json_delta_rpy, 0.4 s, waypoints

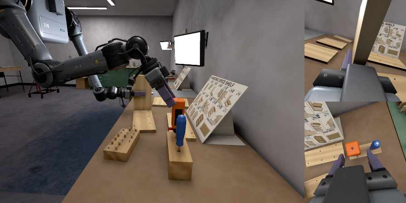R 668 -347 1085, 57 -5 -82, -12 -99 -2, 70. L 547 116 998, 100 9 -2, 9 -100 0, 22. Base. Camera 596 -861 1227, 1 96 -28, 100 0 2

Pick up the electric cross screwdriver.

{"right": {"position": {"x": 41.0, "y": -4.2, "z": -61.7}, "rotation": {"roll": -0.8, "pitch": 0.2, "yaw": -6.2}}, "left": {"position": {"x": -0.2, "y": 0.0, "z": -0.1}, "rotation": {"roll": 0.0, "pitch": -0.1, "yaw": 0.0}, "grip": 0.00}, "base": {"forward": 0.1, "left": 0.2, "turn_left": 0.0}}
